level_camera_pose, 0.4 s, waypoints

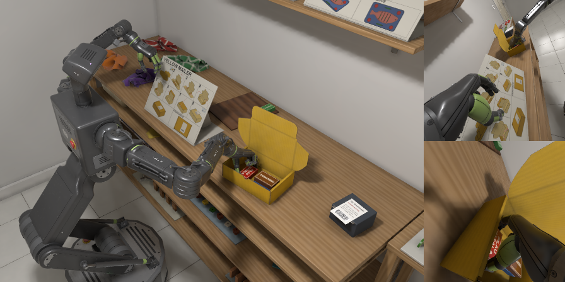R 146 1159 1286, 31 91 -27, 68 -1 74, 84, tips 15 -2 124, 24 97 125, 7 96 125, -10 40 62, -22 39 56. L -291 898 1707, 12 99 -5, -93 13 34, 40, tips 15 -19 124, 23 -74 125, 7 -74 125, -10 -40 66, -21 -39 60. Base. Camera 2022, 0 61 79, 100 0 0
R536790572531591473568499574084t500500500i500500500m500500500r500500500l500500500 L427725677512599495407513534040t500500500i500500500m500500500r500500500l500500500 B500500500

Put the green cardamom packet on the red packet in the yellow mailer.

R536786571531591473568499574085t500499500r500500503l500501502 Ll499500500
